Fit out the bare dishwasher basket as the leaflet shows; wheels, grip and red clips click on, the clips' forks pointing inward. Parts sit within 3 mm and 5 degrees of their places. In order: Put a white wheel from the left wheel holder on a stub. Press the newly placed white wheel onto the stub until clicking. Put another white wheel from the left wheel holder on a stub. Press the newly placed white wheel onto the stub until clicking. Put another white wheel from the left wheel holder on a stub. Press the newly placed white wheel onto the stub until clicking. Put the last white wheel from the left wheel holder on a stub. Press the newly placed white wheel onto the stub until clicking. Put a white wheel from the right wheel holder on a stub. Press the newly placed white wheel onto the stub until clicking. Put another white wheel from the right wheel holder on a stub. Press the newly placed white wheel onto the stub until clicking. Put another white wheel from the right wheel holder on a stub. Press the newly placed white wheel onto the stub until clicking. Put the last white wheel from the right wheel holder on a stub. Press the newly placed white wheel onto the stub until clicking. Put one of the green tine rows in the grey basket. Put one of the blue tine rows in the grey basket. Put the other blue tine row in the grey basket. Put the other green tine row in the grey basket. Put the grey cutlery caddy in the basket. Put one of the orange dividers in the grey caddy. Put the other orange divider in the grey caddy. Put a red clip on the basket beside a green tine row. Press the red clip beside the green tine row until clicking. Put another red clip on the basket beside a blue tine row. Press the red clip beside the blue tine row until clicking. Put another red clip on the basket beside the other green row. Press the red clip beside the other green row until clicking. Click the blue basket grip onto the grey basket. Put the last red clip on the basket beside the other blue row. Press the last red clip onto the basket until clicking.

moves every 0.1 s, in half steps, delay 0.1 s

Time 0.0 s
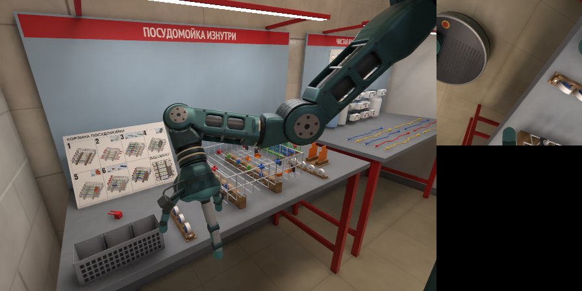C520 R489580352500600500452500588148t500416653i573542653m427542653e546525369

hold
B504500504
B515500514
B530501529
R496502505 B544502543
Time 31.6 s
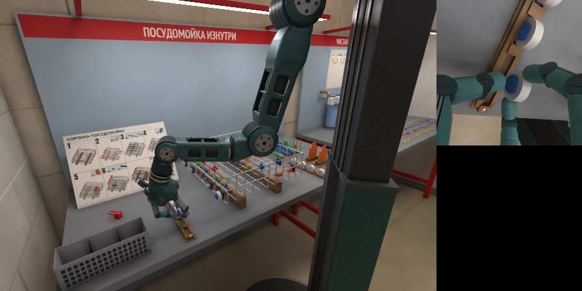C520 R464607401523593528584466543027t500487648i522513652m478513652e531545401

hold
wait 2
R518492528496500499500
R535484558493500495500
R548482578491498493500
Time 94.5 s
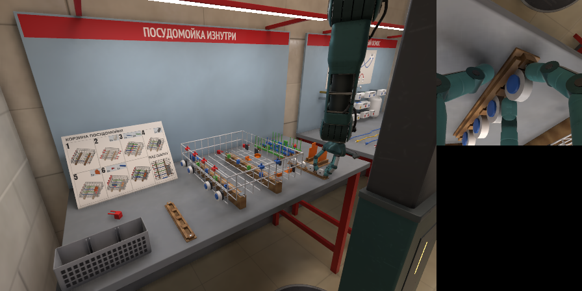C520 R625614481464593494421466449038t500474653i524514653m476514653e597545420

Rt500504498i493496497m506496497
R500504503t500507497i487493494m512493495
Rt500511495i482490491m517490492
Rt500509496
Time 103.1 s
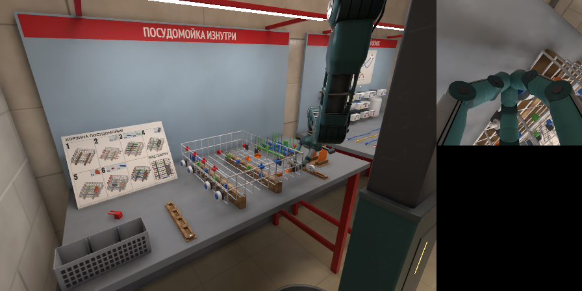C520 R592603473450582471429442459000t500493654i507504653m493504653e591546418

R463504476t500506497m505497497
R464504475t500506497m506497497
R467504477m505497497
R484504488t500505497
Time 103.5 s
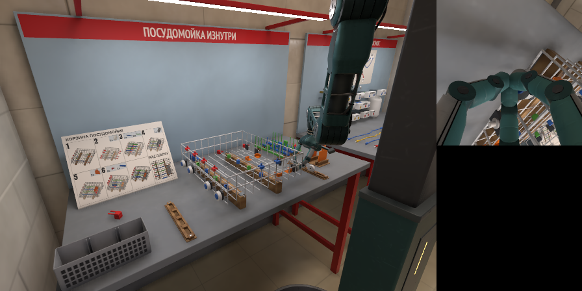C520 R592603473451582472429443459000t500493654i507504652m494504653e590546417

R501504498i497498498m504497497
R512498504t500500498i501500499m500500499
R517492508t500491499i507504500m493504500
R517492508t500485499i511506500m488507499
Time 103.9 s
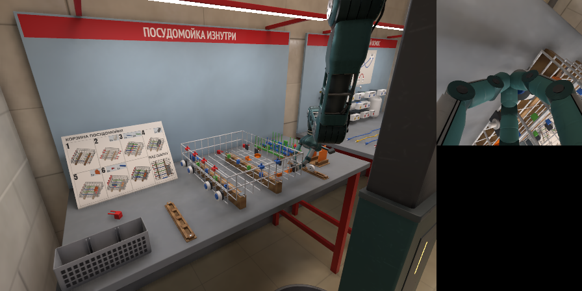C520 R593602473450581470430441459001t500492653i508505652m492504653e592545420

Rt500486500m489507500
Rt500492500
hold
hold
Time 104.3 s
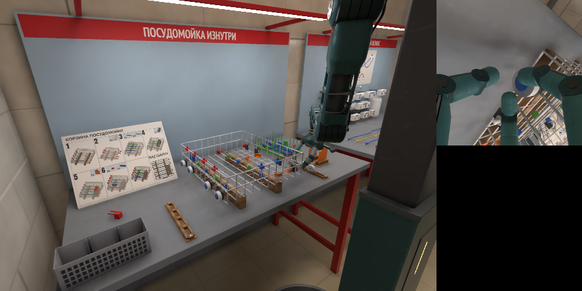C520 R595602474449581470430441459026t500478652i518510652m481511652e592545421

hold
Rt500501500m501500500
R499500502
hold
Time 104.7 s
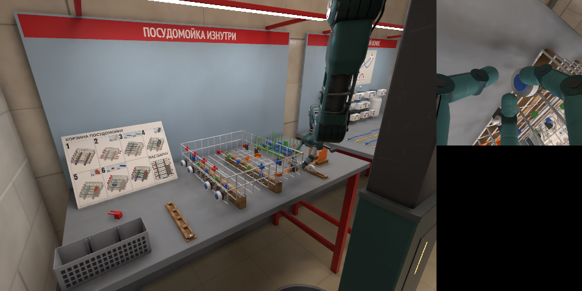C520 R594602474449581470430441459027t500478652i518511652m481511652e592545421

hold
hold
R502476501503500500500t500494500i505503500m495503500
R509458507504500498500t500489500i509505500m491505500
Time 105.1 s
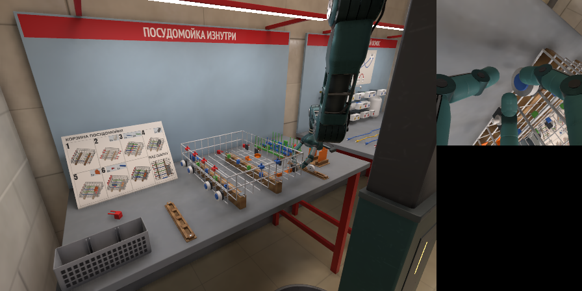C520 R594601474449581470430441459026t500479652i519511652m481511652e592545420

R537466527515500491500
R566490549522502484500
R583514560526502483500
R584532561525502484500
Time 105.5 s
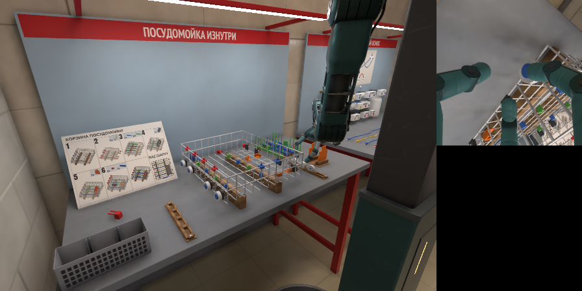C520 R604596481455587481426452454046t500468652i527516652m473516652e594544423

R575536553521502486500
R561532542516502490500
R534520524511500493500
R511508509
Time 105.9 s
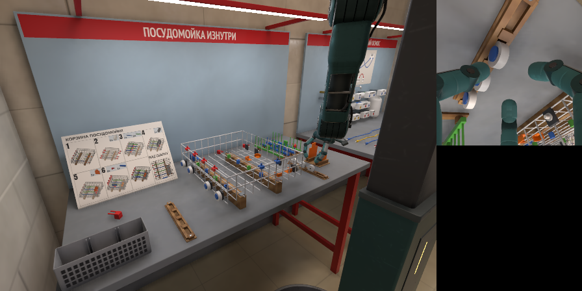C520 R618603492463592493422465449047t500468652i527516652m473516653e598543427

hold
hold
R498528499500502500500
R498552499
